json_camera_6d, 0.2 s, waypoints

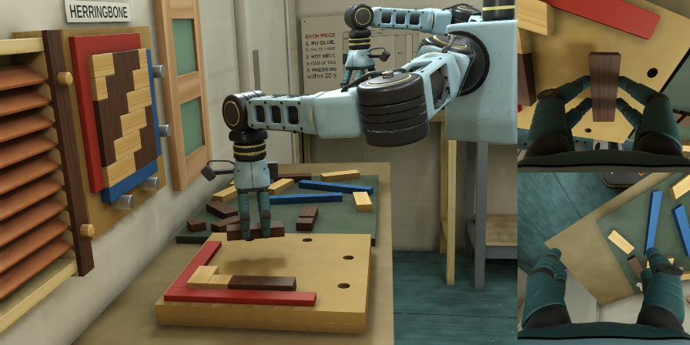R 289 -214 1659, 7 97 24, -64 23 -73, 112, tips 19 -66 131, 19 66 131, -19 66 131, -19 -66 131. L -7 103 1102, 7 96 25, -6 -25 97, 31, tips 18 24 130, 19 -23 131, -19 -23 131, -19 24 131. Base. Camera 462, -7 -97 -24
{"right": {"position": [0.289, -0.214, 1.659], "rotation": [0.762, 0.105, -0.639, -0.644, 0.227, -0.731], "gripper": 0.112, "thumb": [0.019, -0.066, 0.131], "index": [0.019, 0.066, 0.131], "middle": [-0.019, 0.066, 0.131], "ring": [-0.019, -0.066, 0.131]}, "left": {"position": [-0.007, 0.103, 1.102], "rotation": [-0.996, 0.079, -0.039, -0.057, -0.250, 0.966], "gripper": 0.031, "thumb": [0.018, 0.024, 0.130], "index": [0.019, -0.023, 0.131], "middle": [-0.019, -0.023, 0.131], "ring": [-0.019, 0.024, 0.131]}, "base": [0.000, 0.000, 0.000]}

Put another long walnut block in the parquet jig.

{"right": {"position": [0.289, -0.214, 1.659], "rotation": [0.762, 0.106, -0.638, -0.644, 0.227, -0.731], "gripper": 0.112, "thumb": [0.019, -0.066, 0.131], "index": [0.019, 0.066, 0.131], "middle": [-0.019, 0.066, 0.131], "ring": [-0.019, -0.066, 0.131]}, "left": {"position": [-0.013, 0.120, 1.039], "rotation": [-0.989, 0.031, 0.147, 0.134, -0.252, 0.958], "gripper": 0.016, "thumb": [0.018, 0.018, 0.129], "index": [0.019, -0.012, 0.128], "middle": [-0.019, -0.012, 0.128], "ring": [-0.019, 0.012, 0.127]}, "base": [0.000, 0.000, 0.000]}
